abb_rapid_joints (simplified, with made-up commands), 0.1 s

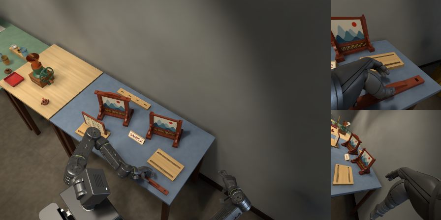R joints 97 46 -72 44 126 -81 -53, 639 -316 1145, 10 33 -94, 54 78 33, 81, tips 13 -10 103, 19 89 104, 5 89 105, -9 34 56, -18 33 50. L joints 65 46 -97 133 10 -67 131, 434 32 873, 16 -60 -79, -97 -25 0, 33, tips 13 -17 104, 20 -62 105, 6 -62 105, -8 -34 55, -18 -33 50. Torso joints 691. Base. Camera 18 -502 2523, 41 43 -81, 76 -65 4
T_ROB_R: MoveAbsJ [97.1,45.8,-71.8,44.1,125.6,-80.8,-52.6], v10, fine, tool0;
T_ROB_R: g_MoveTo 80.6;
T_ROB_R: Set_thumb [13.0,-10.4,103.3];
T_ROB_R: Set_index [19.4,89.3,104.2];
T_ROB_R: Set_middle [5.2,89.3,105.0];
T_ROB_R: Set_ring [-8.6,33.9,56.0];
T_ROB_R: Set_little [-17.8,33.0,50.3];
T_ROB_L: MoveAbsJ [64.7,46.1,-96.8,133.1,9.7,-67.1,130.8], v10, fine, tool0;
T_ROB_L: g_MoveTo 32.6;
T_ROB_L: Set_thumb [12.9,-16.8,104.1];
T_ROB_L: Set_index [20.1,-61.9,105.4];
T_ROB_L: Set_middle [5.7,-62.0,104.7];
T_ROB_L: Set_ring [-8.3,-34.0,55.2];
T_ROB_L: Set_little [-18.0,-32.9,50.1];
Set_torso [690.6];
Set_base [0.0,0.0,0.0];

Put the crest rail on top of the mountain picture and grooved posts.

T_ROB_R: Set_thumb [13.0,-9.9,103.2];
T_ROB_R: Set_index [19.0,89.2,104.4];
T_ROB_R: Set_middle [5.3,89.5,104.9];
T_ROB_R: Set_ring [-8.8,34.0,56.3];
T_ROB_R: Set_little [-17.4,33.1,50.3];
T_ROB_L: MoveAbsJ [64.0,45.7,-97.0,132.4,8.9,-66.8,130.9], v50, fine, tool0;
T_ROB_L: g_MoveTo 32.4;
T_ROB_L: Set_thumb [13.0,-16.6,104.1];
T_ROB_L: Set_ring [-8.3,-34.0,54.5];
T_ROB_L: Set_little [-17.9,-33.0,50.4];
Set_base [0.1,0.1,0.0];
